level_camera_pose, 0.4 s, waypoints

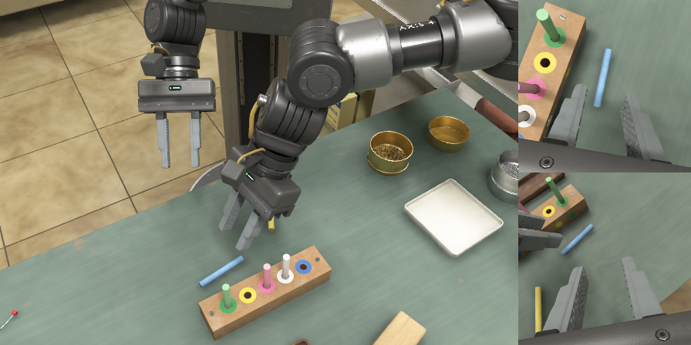R -124 533 495, 2 71 -70, -100 0 -3, 34. L -38 588 399, -38 88 -29, -60 0 80, 34. Camera 674, -1 75 66, 100 1 0
R469633374502571430400500497034 L490647350462588471440500580034

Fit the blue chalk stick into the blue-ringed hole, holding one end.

R469633374502571430400501497034 L490651350463589472440500580034
